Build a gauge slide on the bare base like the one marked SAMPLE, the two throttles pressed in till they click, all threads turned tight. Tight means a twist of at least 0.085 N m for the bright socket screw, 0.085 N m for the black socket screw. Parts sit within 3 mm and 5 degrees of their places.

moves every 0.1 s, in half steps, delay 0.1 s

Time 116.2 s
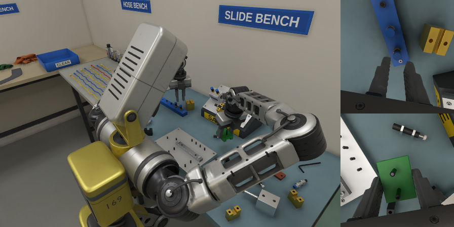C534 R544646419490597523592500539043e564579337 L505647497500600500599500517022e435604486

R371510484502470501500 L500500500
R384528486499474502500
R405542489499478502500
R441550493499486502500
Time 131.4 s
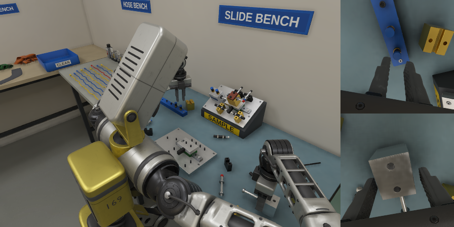C534 R565660352500600500439500421058e558604280 L505647497500600500599500517022e435604486

R500500500500500500460
R500500500500500500490
R500496500500498500490
R498478503500496500490
R492458511500490500500
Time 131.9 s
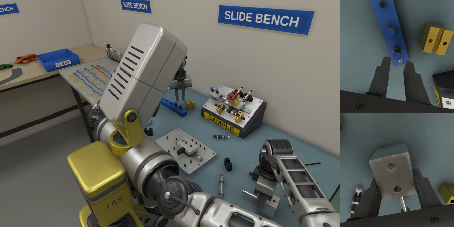C534 R565660352500600500440500420044e558604281 L505647497500600500599500517022e435604486

R473446535500468500500
R451446558500442500500
R433454577500422500500
R423466587500412500500e528432599
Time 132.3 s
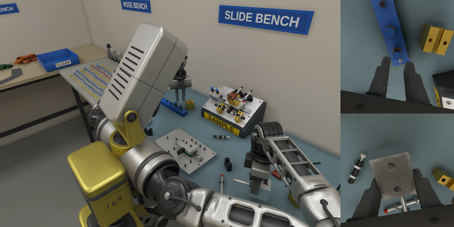C534 R558649361500600500466500406044e561597287 L505647497500600500599500517022e435604486

R419478592500406500500e523436612
R419482592502404501500e516450619
R419486592500406503500e509462622
R418486594502406501500e500470628
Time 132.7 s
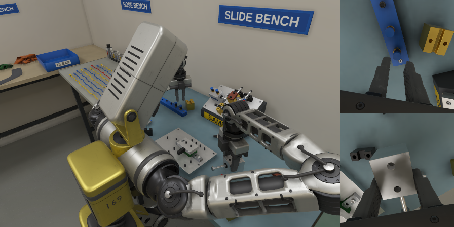C534 R541644380500600500534500406044e566584310 L505647497500600500599500517022e435604486

R417486596502404501500e491480629
R418486594502404501500e481490626
R420486595502406501500e473498623
R420486595502406501500e464504619
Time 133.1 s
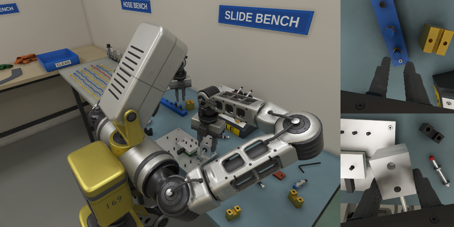C534 R524642400500600499586500450044e564579337 L505647497500600500599500517022e435604486

R420488595502404501500e456510616
R420490595502404501500
R420496595503406500500
R424508593503408500500
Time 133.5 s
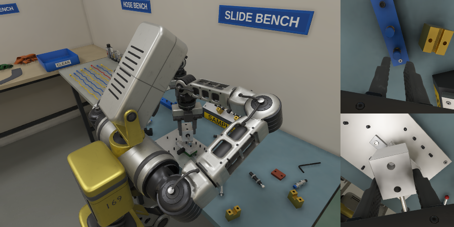C534 R507640420500600499599500517044e555581363 L505646497500600500599500517022e435604486

R438526576502424501500
R456540555502446501500
R479546529503472500500
R495542511503490500500
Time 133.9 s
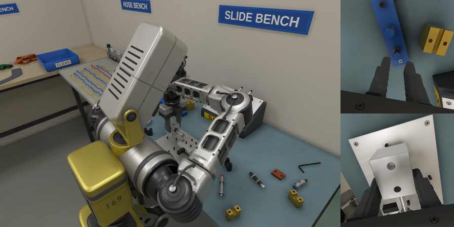C534 R494646434500600499579501562044e543588380 L505647497500600500599500517022e435604486

R503526502
R503508502500500500500
hold
R500498500
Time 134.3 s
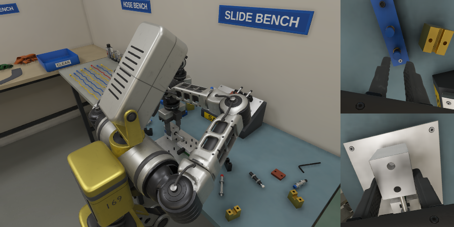C534 R495651435500600500577500563044e543591381 L505647497500600500599500517022e435604486

hold
R500502497
R500506497
R500510500
R500510500
